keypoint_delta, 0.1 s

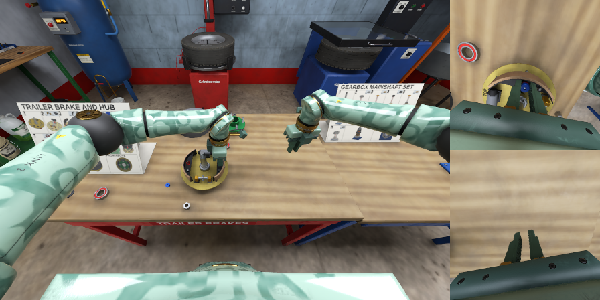R 282 476 403, 0 100 0, 99 0 16, 16. L -20 497 358, -1 100 0, 2 0 -100, 17. Base. Head 0 50. Camera 582, 0 77 64, 100 0 0

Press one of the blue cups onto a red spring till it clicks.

R499499499501500500501500500 L500495500498499516499499482 B500500500
